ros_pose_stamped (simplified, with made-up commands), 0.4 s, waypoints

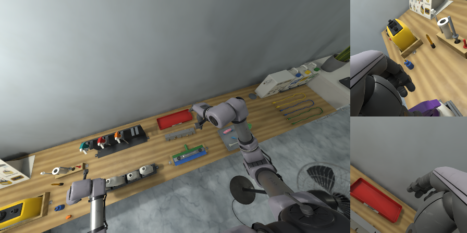R 461 -236 475, 0 0 -100, 100 0 0, 96, tips 15 -12 123, 26 105 124, 5 106 125, -16 106 122, -40 102 103. L 361 486 233, 1 0 -100, -6 -100 0, 31, tips 15 -23 124, 23 -70 125, 5 -70 125, -11 -40 66, -27 -38 60. Base. Camera 221 -23 1040, 45 -17 -88, -35 -94 0
right_pose: {position: {x: 0.4610, y: -0.2357, z: 0.4752}, orientation: {x: 0.707, y: 0.707, z: 0.000, w: 0.000}}
right_gripper: {position: 0.0960}
right_thumb: {thumb_x: 0.0150, thumb_y: -0.0120, thumb_z: 0.1231}
right_index: {index_x: 0.0259, index_y: 0.1054, index_z: 0.1244}
right_middle: {middle_x: 0.0050, middle_y: 0.1063, middle_z: 0.1253}
right_ring: {ring_x: -0.0161, ring_y: 0.1062, ring_z: 0.1217}
right_little: {little_x: -0.0397, little_y: 0.1020, little_z: 0.1032}
left_pose: {position: {x: 0.3612, y: 0.4862, z: 0.2333}, orientation: {x: 1.000, y: -0.030, z: 0.006, w: 0.001}}
left_gripper: {position: 0.0313}
left_thumb: {thumb_x: 0.0150, thumb_y: -0.0235, thumb_z: 0.1242}
left_index: {index_x: 0.0225, index_y: -0.0698, index_z: 0.1252}
left_middle: {middle_x: 0.0050, middle_y: -0.0698, middle_z: 0.1254}
left_ring: {ring_x: -0.0113, ring_y: -0.0399, ring_z: 0.0656}
left_little: {little_x: -0.0271, little_y: -0.0377, little_z: 0.0597}
base: {forward: 0.0000, left: 0.0000, turn_left: 0.000}

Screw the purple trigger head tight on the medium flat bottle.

right_pose: {position: {x: 0.4607, y: -0.2355, z: 0.4750}, orientation: {x: 0.707, y: 0.707, z: 0.000, w: 0.000}}
left_pose: {position: {x: 0.3598, y: 0.4852, z: 0.2321}, orientation: {x: 1.000, y: 0.002, z: 0.002, w: 0.000}}
left_gripper: {position: 0.0311}
left_thumb: {thumb_x: 0.0150, thumb_y: -0.0229, thumb_z: 0.1243}
left_index: {index_x: 0.0222, index_y: -0.0697, index_z: 0.1252}
left_ring: {ring_x: -0.0115, ring_y: -0.0401, ring_z: 0.0649}
left_little: {little_x: -0.0273, little_y: -0.0376, little_z: 0.0598}
base: {forward: -0.0001, left: 0.0001, turn_left: 0.000}
